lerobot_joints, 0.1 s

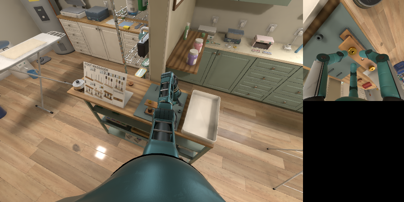R joints 2 48 48 -27 -93 -98, 623 -39 187, -2 22 -98, -6 97 22, 35, tips 0 -26 152, 22 13 152, -23 13 152. Torso joints 841. Base. Camera 104 9 888, 60 7 -79, 12 -99 0
{"j1.pos": 2.2, "j2.pos": 48.5, "j3.pos": 47.5, "j4.pos": -27.3, "j5.pos": -93.0, "j6.pos": -97.8, "grip.pos": 24, "thumb_x.pos": 0.0, "thumb_y.pos": -26.1, "thumb_z.pos": 152.1, "index_x.pos": 22.5, "index_y.pos": 13.0, "index_z.pos": 152.5, "middle_x.pos": -22.6, "middle_y.pos": 13.0, "middle_z.pos": 152.2, "t1.pos": 840.9, "forward.pos": 0.0, "left.pos": 0.0, "turn_left.pos": 0.0}

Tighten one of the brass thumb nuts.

{"j1.pos": 2.5, "j2.pos": 44.9, "j3.pos": 54.6, "j4.pos": -21.8, "j5.pos": -82.7, "j6.pos": -127.9, "grip.pos": 24, "thumb_x.pos": 0.0, "thumb_y.pos": -25.9, "thumb_z.pos": 152.1, "index_x.pos": 22.9, "index_y.pos": 13.6, "index_z.pos": 152.4, "middle_x.pos": -22.8, "middle_y.pos": 13.0, "middle_z.pos": 152.2, "t1.pos": 841.0, "forward.pos": 0.0, "left.pos": 0.0, "turn_left.pos": 0.0}
